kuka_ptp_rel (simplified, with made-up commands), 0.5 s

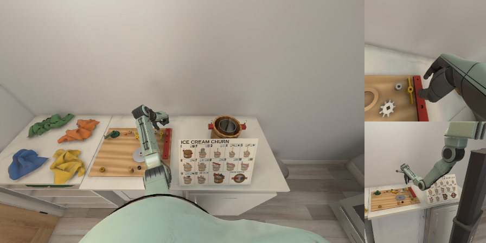R joints 6 32 77 -31 -87 51, 725 -165 123, -3 -2 -100, 47 -88 0, 20, tips 19 29 148, 20 83 150, 8 53 89, -13 48 79. Torso joints 804. Base. Head -25 49. Camera 101 -33 872, 60 -28 -75, -43 -90 0

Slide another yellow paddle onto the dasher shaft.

PTP_REL {A1 -0.94, A2 0.01, A3 -7.85, A4 -1.26, A5 5.43, A6 5.41}
GRIP(19.6)
